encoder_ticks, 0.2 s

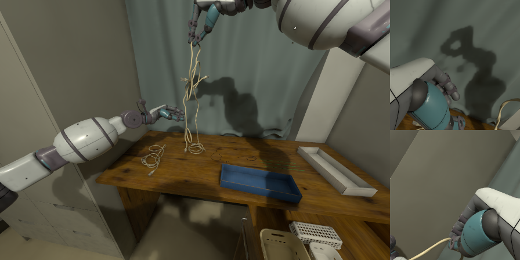R joints 138 18 -69 67 122 -53 -22, 800 172 725, 15 55 -82, 21 79 57, 0, tips 20 49 153, 25 63 155, 6 61 153. L joints 86 61 -49 98 88 -23 61, 874 263 387, 30 -90 -31, -95 -28 -12, 33, tips 21 -32 153, 30 -85 155, 6 -85 155. Torso joints 409. Base. Head 14 26. Camera 234 23 632, 87 22 -44, 24 -97 0
3616,2256,1266,2810,3439,1440,1792,0,20,49,153,25,63,155,6,61,153,3031,2746,1491,3160,3053,1782,2746,33,21,-32,153,30,-85,155,6,-85,155,409,0,0,2048,2209,2342

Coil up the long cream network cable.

3617,2256,1267,2810,3439,1439,1792,0,24,73,143,28,45,147,7,57,150,3029,2732,1518,3142,3213,1716,2633,30,21,-31,153,30,-84,155,6,-84,155,409,0,0,2048,2209,2342
